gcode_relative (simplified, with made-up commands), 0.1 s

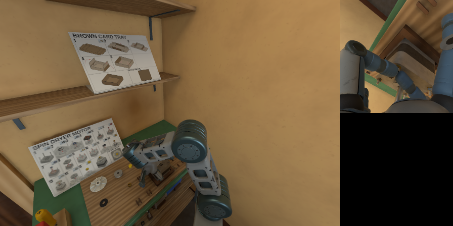R 443 28 100, 9 -40 -91, 98 22 0, 2, tips 0 -10 127, 105 0 152, 0 11 128, -105 0 152. Base. Camera 24 129 727, 80 -33 -50, -38 -93 0

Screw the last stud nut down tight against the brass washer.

G91 G1 X-1.1 Y0.2 Z0.0 A-0.2 B0.1 C-10.8 S0.0
M100 (index) -2.1 0.0 1.1
M100 (middle) 0.0 -1.5 -0.2
M100 (ring) 1.2 0.0 1.1
